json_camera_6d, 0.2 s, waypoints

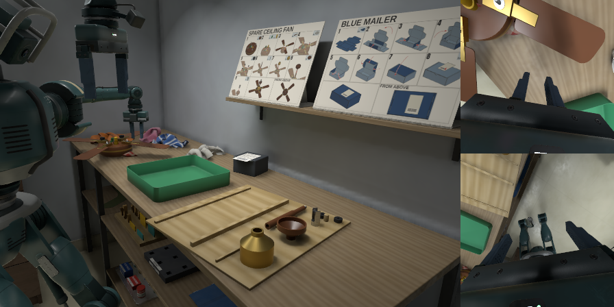R -251 -130 675, -1 96 27, -20 26 -94, 110. L -453 -86 1607, -1 96 27, 100 2 -4, 32. Base. Camera 477, 1 -96 -26
{"right": {"position": [-0.251, -0.130, 0.675], "rotation": [0.979, 0.062, -0.192, -0.201, 0.262, -0.944], "gripper": 0.110}, "left": {"position": [-0.453, -0.086, 1.607], "rotation": [0.045, -0.269, 0.962, 0.999, 0.019, -0.042], "gripper": 0.032}, "base": [0.000, 0.000, 0.000]}

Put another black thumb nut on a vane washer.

{"right": {"position": [-0.253, -0.132, 0.677], "rotation": [0.980, 0.060, -0.192, -0.201, 0.258, -0.945], "gripper": 0.110}, "left": {"position": [-0.454, -0.085, 1.609], "rotation": [0.040, -0.265, 0.964, 0.999, 0.014, -0.037], "gripper": 0.032}, "base": [0.004, -0.002, -0.014]}
